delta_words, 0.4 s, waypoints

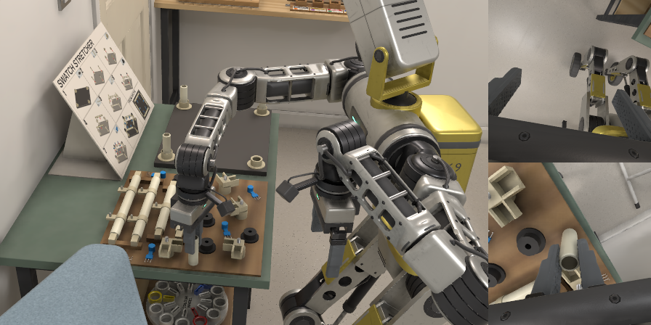R -62 861 1044, 1 100 0, -40 0 -92, 20. L 175 696 850, 0 100 0, -11 0 99, 110. Base. Camera 920, 3 53 85, 100 -5 0

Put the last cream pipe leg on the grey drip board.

R right 12 up 39 away 32 close 20
